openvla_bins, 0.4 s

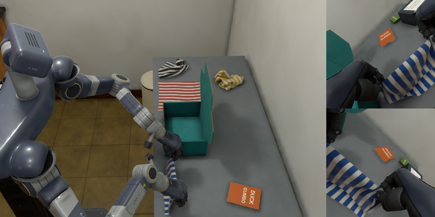R 47 350 1299, 0 72 69, 99 -11 12, 0, tips 19 52 119, 17 63 126, 4 52 123, -13 53 122, -28 55 109. L 37 209 1424, -1 72 69, -99 -8 8, 0, tips 14 -57 117, 22 -59 126, 2 -56 125, -12 -51 122, -28 -54 109. Base. Camera 2044, 0 -72 -69

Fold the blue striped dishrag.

117 130 130 128 128 128 0 128 128 128 128 128 128 128 128 128 128 128 128 128 128 128 117 131 130 128 128 128 0 128 128 128 128 128 128 128 128 128 128 128 128 128 128 128 128 128 128
